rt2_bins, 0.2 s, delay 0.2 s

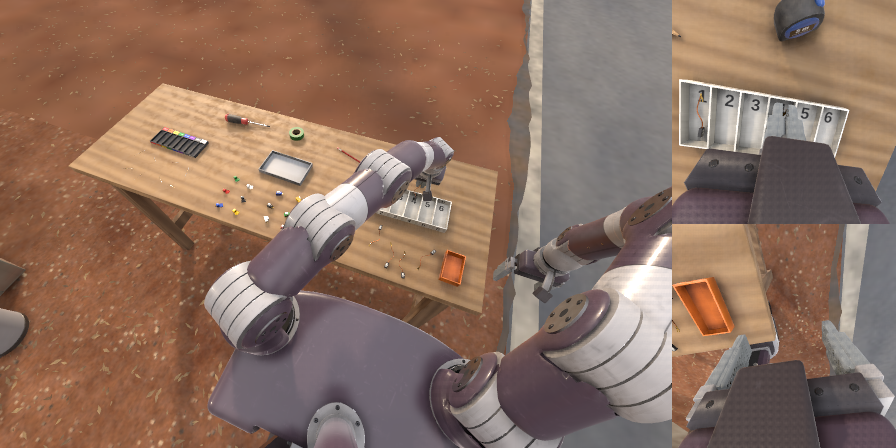R 405 -343 117, 0 0 -100, 0 -100 0, 94. L 659 -32 99, 35 1 -94, 3 -100 0, 5. Camera 7 22 836, 47 18 -86, 36 -93 0

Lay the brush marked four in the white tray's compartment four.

0 128 128 128 128 128 128 0 109 128 120 127 139 128 240
